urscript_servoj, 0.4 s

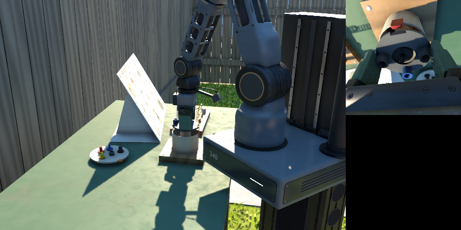R joints 78 14 142 -1 24 146, 120 -276 127, 0 -1 -100, 68 73 -1, 84. Torso joints 565. Base. Camera 759 678 561, -49 -80 -34, -85 52 0
servoj([1.3562, 0.2406, 2.4791, -0.0109, 0.4104, 2.5465])
rq_move(28)
set_torso([0.565])
set_base([0.000, 0.000, 0.0000])

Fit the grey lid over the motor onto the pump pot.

servoj([1.3567, 0.2783, 2.4765, -0.0119, 0.3752, 2.5466])
rq_move(54)
set_base([0.000, 0.000, -0.0004])
